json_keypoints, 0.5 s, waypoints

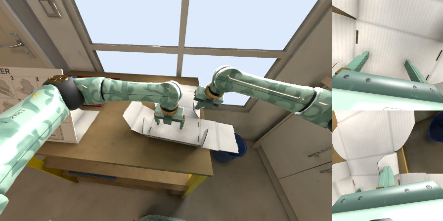R 612 -104 858, 28 23 -93, -4 -97 -25, 0. L 520 30 816, 13 -1 -99, -11 -99 0, 101. Base. Camera 198 9 1251, 68 8 -72, 11 -99 0
{"right": {"points": [579.2, -131.9, 970.4, 612.8, -94.3, 861.0, 612.1, -113.7, 856.0]}, "left": {"points": [503.9, 31.4, 934.7, 513.2, -30.4, 815.8, 526.7, 89.8, 815.9]}, "base": [0.0, 0.0, 0.000]}

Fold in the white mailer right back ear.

{"right": {"points": [581.9, -111.6, 943.4, 615.4, -74.1, 834.0, 614.6, -93.4, 829.0]}, "left": {"points": [504.0, 31.1, 921.4, 512.4, -31.0, 802.0, 526.2, 91.3, 802.8]}, "base": [0.1, 0.0, 0.000]}
